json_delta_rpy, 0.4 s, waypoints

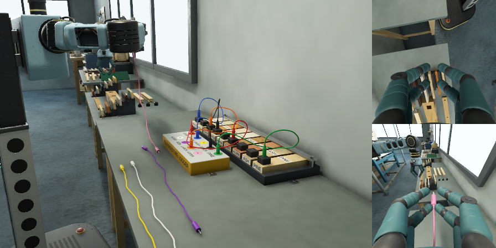R 425 -39 378, 35 89 -31, 93 -36 0, 14, tips 19 -15 131, 19 15 131, -19 8 130, -19 -10 130. L 443 364 228, -4 -8 -100, -91 42 0, 14, tips 19 15 131, 19 -15 131, -19 -15 131, -19 15 131. Base. Camera -216 -1377 419, 55 79 -27, 82 -57 -2

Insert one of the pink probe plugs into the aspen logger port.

{"right": {"position": {"x": -24.9, "y": -30.2, "z": 118.2}, "rotation": {"roll": -0.9, "pitch": 0.3, "yaw": 0.4}, "grip": 0.13, "thumb": {"thumb_x": 0.0, "thumb_y": 0.4, "thumb_z": 0.7}, "index": {"index_x": 0.0, "index_y": 0.2, "index_z": 0.1}, "middle": {"middle_x": -1.0, "middle_y": -9.6, "middle_z": -4.0}, "ring": {"ring_x": -3.0, "ring_y": 10.1, "ring_z": -4.2}}, "left": {"position": {"x": 0.1, "y": 0.2, "z": -0.1}, "thumb": {"thumb_x": 0.0, "thumb_y": 0.1, "thumb_z": 0.0}, "index": {"index_x": 0.0, "index_y": -0.5, "index_z": 0.3}, "middle": {"middle_x": 0.0, "middle_y": 0.1, "middle_z": 0.0}, "ring": {"ring_x": 0.0, "ring_y": 0.5, "ring_z": -0.1}}}
